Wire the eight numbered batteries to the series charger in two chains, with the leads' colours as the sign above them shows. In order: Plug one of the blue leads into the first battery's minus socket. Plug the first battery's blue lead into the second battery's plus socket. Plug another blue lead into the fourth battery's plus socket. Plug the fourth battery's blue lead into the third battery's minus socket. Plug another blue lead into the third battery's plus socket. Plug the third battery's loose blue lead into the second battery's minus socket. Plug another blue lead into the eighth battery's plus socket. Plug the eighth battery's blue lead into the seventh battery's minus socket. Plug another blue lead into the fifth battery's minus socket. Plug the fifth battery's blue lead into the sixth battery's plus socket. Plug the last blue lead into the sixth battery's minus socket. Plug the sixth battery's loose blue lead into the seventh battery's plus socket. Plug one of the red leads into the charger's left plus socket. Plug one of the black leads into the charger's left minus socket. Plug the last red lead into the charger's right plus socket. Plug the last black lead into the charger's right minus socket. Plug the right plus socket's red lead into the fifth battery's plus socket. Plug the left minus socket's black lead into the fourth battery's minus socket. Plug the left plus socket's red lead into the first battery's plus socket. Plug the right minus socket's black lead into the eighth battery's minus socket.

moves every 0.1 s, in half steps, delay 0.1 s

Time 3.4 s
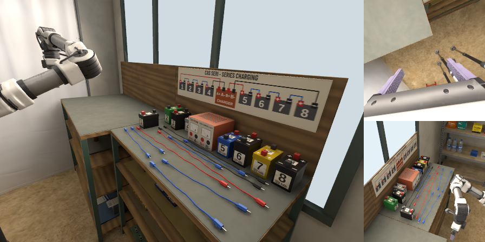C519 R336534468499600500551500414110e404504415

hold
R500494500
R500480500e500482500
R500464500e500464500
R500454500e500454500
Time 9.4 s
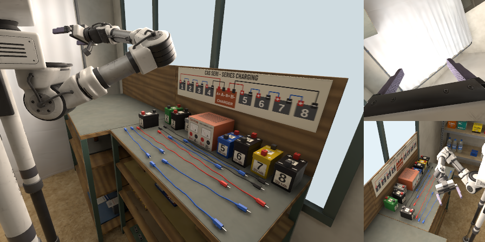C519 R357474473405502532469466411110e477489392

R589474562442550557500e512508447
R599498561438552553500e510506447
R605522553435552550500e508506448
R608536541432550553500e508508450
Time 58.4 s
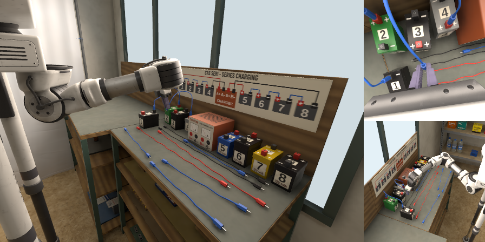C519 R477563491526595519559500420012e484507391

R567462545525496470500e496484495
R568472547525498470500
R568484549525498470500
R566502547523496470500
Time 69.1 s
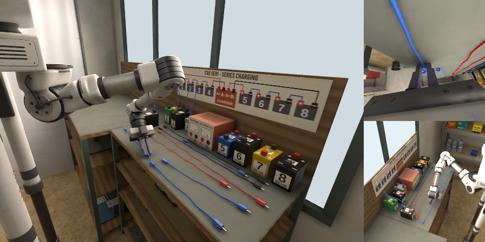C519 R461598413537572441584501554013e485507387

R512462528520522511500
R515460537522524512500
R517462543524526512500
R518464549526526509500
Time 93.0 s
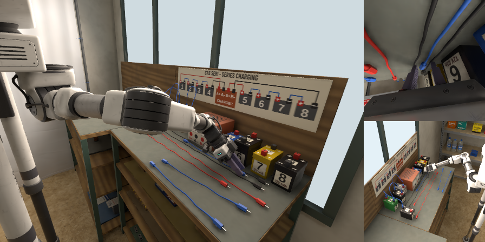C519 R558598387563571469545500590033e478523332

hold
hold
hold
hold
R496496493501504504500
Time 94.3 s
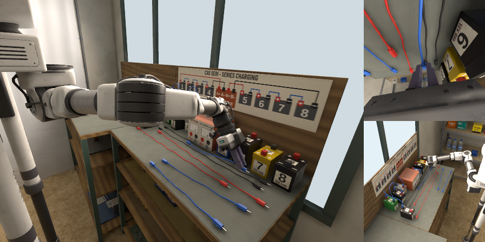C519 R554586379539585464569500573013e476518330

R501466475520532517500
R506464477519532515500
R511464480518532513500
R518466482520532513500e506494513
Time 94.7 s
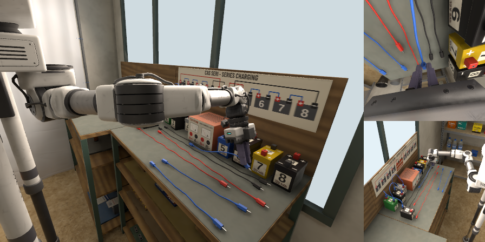C519 R554579373520593470583500555013e476518329

R523468485522532512500
R528470490524532510500
R530474495523532508500
R534476496523532508500
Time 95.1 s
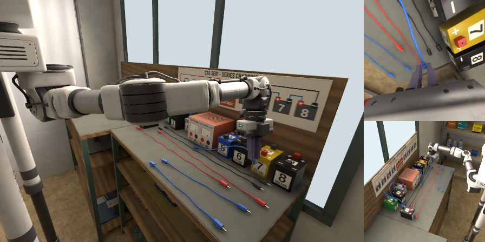C519 R559572371506598483594500534013e478518333

R535476500523530506500
R538478501524532503500
R538482503524532503500
R540484507525532501500
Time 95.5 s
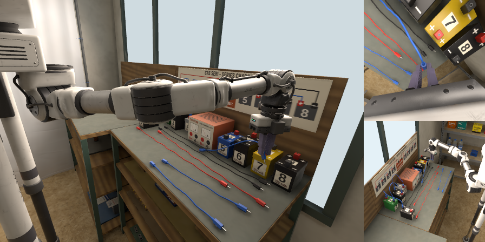C519 R566568371500600499599500512013e481519340

R540486509525532499500
R540486509524532497500
R540486509524532497500
R541488511524532497500
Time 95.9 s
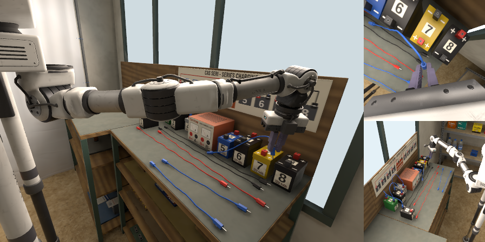C519 R574565372501599517599500489013e484520349

R543490512526532495500
R544492514525532493500
R543494512522532491500
R542494515522532489500e503502503
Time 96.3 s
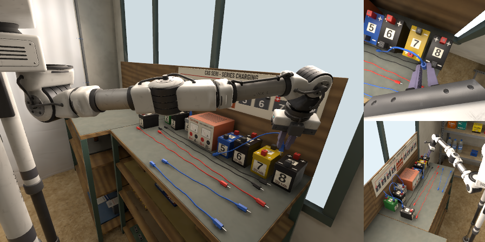C519 R583563375511594533594501467013e487520360

R544494514522532489500e495514470
R543496512521532488500e495524447
R544494516523532485500e490528436
R542500517523532485500
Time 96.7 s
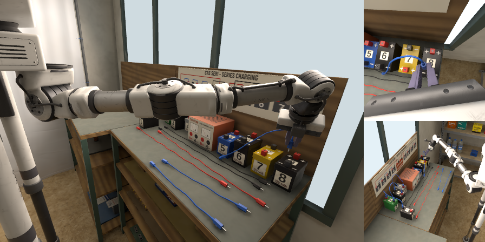C519 R592562378526587542584500446013e487522357

R543500519520532484500
R540506517518532482500
R536510517516528483500
R526510511513522488500
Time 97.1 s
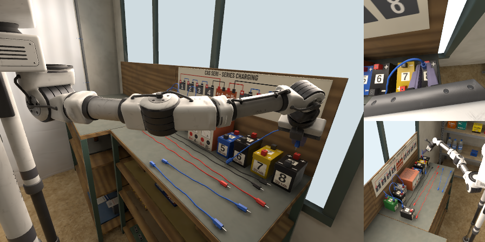C519 R600563382546577545570500429013e484528346

R517508508510514491500
R507504504505508494500
hold
R500500500
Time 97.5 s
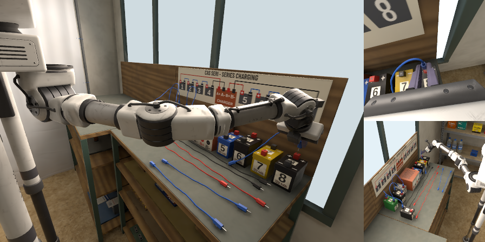C519 R603564384554571544563500422013e483533342

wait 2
R498506501496500499500
R498510501493500496500
R498514499
R499516498
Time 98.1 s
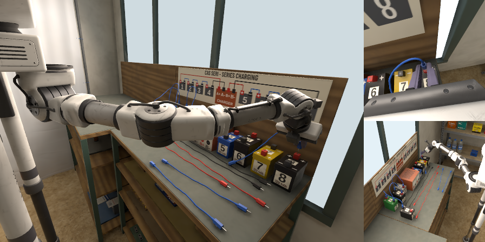C519 R603565384555572542563497422013e482533341

R500518500
R501516502
R500510500
hold
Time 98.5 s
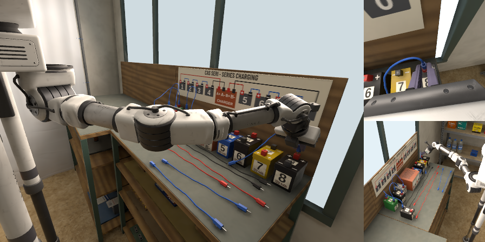C519 R603568383556572542563496422013e482535340

hold
R500514500
R501522502
R503526503
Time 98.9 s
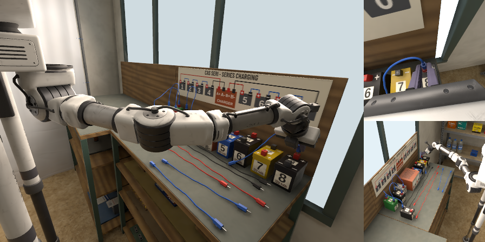C519 R603569383556571542563496422013e482536340

R503528503e504500507
R502530501e504502507
R502526499
R499516498
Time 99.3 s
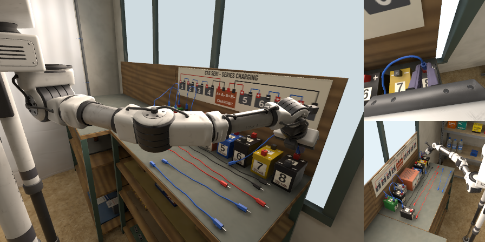C519 R603570384557570543563496422013e482536340

R498506499495500506500
R497504497
hold
hold
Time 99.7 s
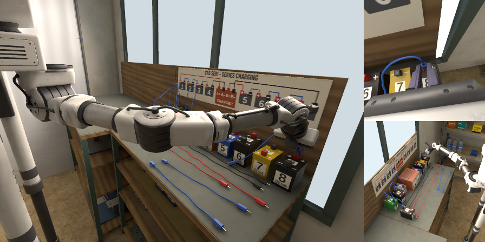C519 R603570384556571542563496423013e482535340

R499504498499500502510
R499504498499500502508
hold
hold
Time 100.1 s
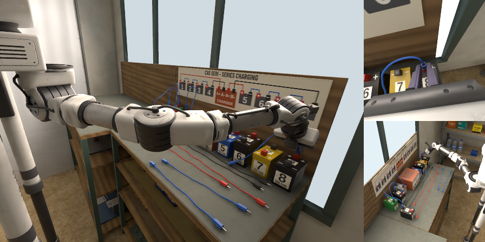C519 R603570384556572542563496423013e482535340

R500502500500500500500
hold
R501500502502500501500
R503502503506500505500
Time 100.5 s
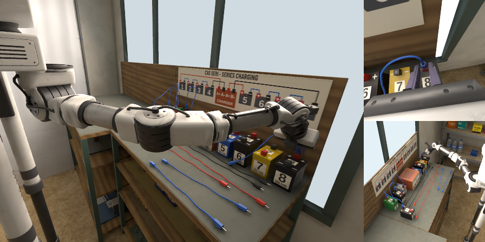C519 R603570384556572542563496423021e482535340

R504504505507500504500
hold
hold
hold
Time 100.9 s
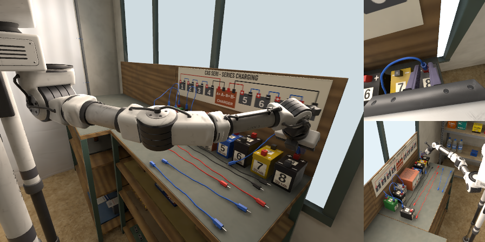C519 R603571384554572544563501422021e483536342

R499500498500500500479
hold
R500500500
hold
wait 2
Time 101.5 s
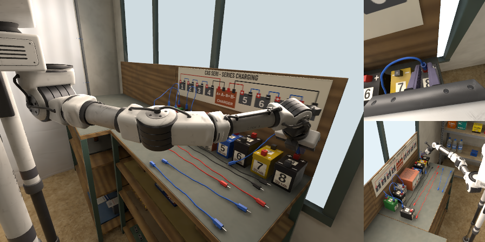C519 R603571384554571545563501423014e483536342

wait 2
R500506500
R501510502
R503520503
R505528503501496502500
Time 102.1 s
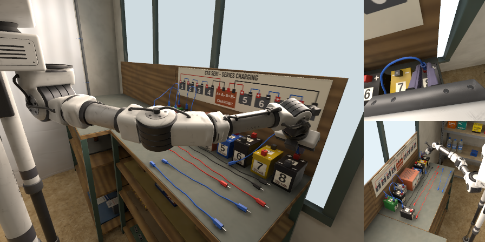C519 R603571384554571545563500422013e483536342

R505530503499488502500
R503526503499480502500
R504522505497476503500
R504522505497478503500
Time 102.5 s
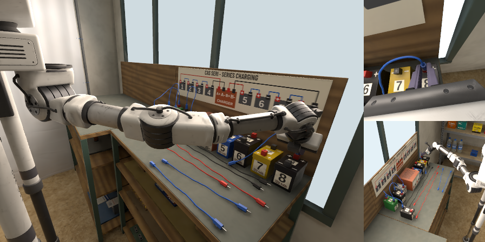C519 R603572384550570551570501429013e484537346

R504522505496484501500
R505522503496500501500
R504522505497514503500
R501522504499524502500
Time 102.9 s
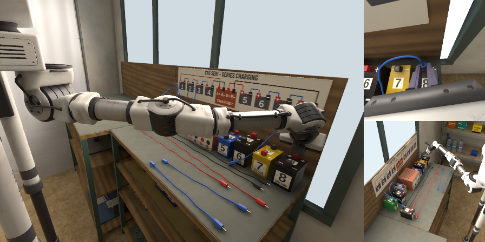C519 R604572384546571553575501433013e487533356

R503522503499530502500
R503522503499536502500e483506449
R503522503499538502500
R503522503501534502500
